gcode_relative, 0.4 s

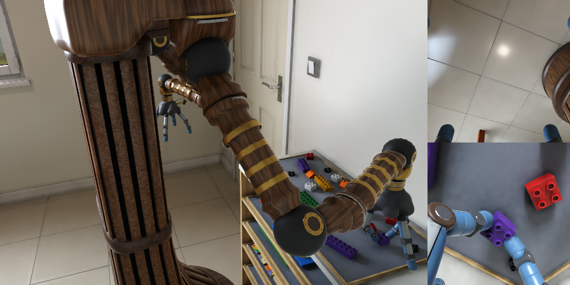R 546 -464 44, 0 0 -100, 97 -23 0, 25, tips 0 -22 177, 130 0 170, 0 22 177, -130 0 170. L 251 730 15, 0 0 -100, 86 -50 0, 195, tips 0 110 179, 110 0 179, 0 -110 179, -110 0 179. Base. Camera -238 -1031 767, 36 83 -42, 91 -41 -4

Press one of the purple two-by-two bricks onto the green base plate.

T1 G91 G1 X-18.5 Y80.8 Z24.1 A-0.3 B0.0 C2.4 S9.6
T1 M100 (index) -1.3 0.0 1.5
T1 M100 (ring) 1.3 0.0 1.5
